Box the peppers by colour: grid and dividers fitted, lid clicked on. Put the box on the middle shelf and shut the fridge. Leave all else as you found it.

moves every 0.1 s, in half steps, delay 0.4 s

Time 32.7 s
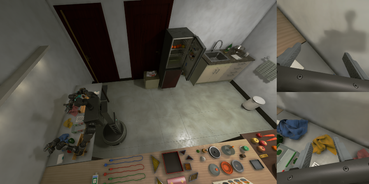C553 R193859423443559443425490565050e238840521 L189861283430554453434475570100e288877292

R539548475520474495500e481490474 L503550463521474487500
R540546479520474495500e482490472 L504546465521472487500
R540548483517474494500e487496476 L508548469520472485500
R544548484517474494500e486500474 L511548472520474485500
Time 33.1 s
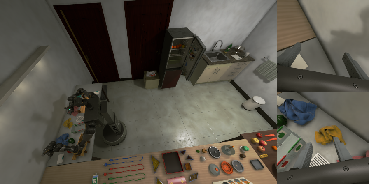C553 R199868417454568443415486551050e233836515 L187870274443567452421472555100e284875294

R545550488519474493500e482490474 L515548476521474487500
R545548492519474491500e484490472 L515546478521472487500
R544548496519476491500e484490472 L520548481520472485500
R546550498519478489500e482482472 L520546485520474485500
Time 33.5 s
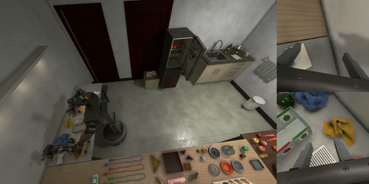C553 R208878413467578446407483532050e230835510 L188881266460579453409474533100e279873296

R545550504521478487500e481480466 L523546491520474485500
R545546506523480487500e481482460 L523544493518474486500
R544546510523482487500e483486460 L526546495518474484500
R542544511521482487500e485488462 L526544497518474484500
